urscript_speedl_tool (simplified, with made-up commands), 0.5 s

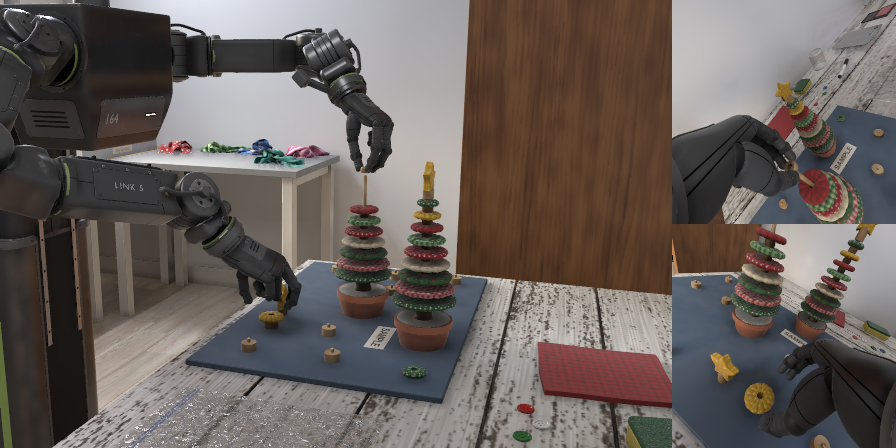R -99 347 1025, 4 94 33, 99 0 -13, 50, tips 12 8 104, 20 70 105, 5 71 105, -8 34 55, -18 33 50. L 48 151 1118, -5 99 -11, -79 3 61, 9, tips 13 -29 105, 20 -51 105, 6 -50 105, -8 -35 51, -18 -34 46. Base. Camera 409, 0 22 98, 100 -1 0

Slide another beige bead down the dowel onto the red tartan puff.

right: speedl(in_tool([0.000, 0.000, 0.000, 0.00, 0.00, 0.00]), a=5)
right: rq_move(98)
right: set_thumb([0.000, 0.000, 0.000])
right: set_index([0.000, 0.000, 0.000])
right: set_middle([0.000, 0.000, 0.000])
right: set_ring([0.000, 0.000, 0.000])
right: set_little([0.000, 0.000, 0.000])
left: speedl(in_tool([0.000, 0.002, 0.022, 0.00, 0.00, 0.00]), a=5)
left: rq_move(255)
left: set_thumb([0.000, 0.000, 0.000])
left: set_index([0.000, 0.000, 0.000])
left: set_middle([0.000, 0.000, 0.000])
left: set_ring([0.000, 0.000, 0.000])
left: set_little([0.000, 0.000, 0.000])
set_base([0.000, 0.000, 0.000])
